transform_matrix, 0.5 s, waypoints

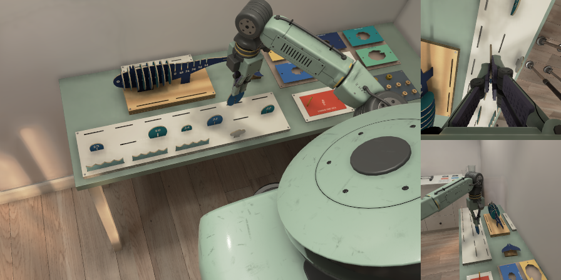R 663 -103 131, -1 0 -100, -97 -26 1, 2. Base. Camera 48 266 971, 47 -24 -85, -31 -94 9
matrix: 0.261 -0.965 -0.008 0.663 -0.965 -0.261 0.002 -0.103 -0.004 0.008 -1.000 0.131; gripper: 0.002
base: 0.000 0.000 0.000

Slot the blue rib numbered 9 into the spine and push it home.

matrix: 0.742 -0.671 -0.006 0.728 -0.671 -0.742 -0.006 -0.042 0.000 0.008 -1.000 0.180; gripper: 0.000
